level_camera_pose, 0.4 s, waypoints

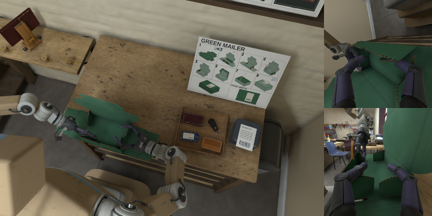R -202 1143 370, -90 1 44, 44 1 90, 47, tips 0 -34 146, 0 30 146. L -343 1155 357, 72 64 -28, -57 77 28, 63, tips 0 40 147, 0 -40 147. Base. Camera 2073, 0 92 40, 100 0 0
R450786342410501544544501590047t500500500i500500500 L414789339572564472443577528063t500500500i500500500 B500500500

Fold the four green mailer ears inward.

R449788341410500544544502590051i500503500 L411789342573563474442577524061t500499500
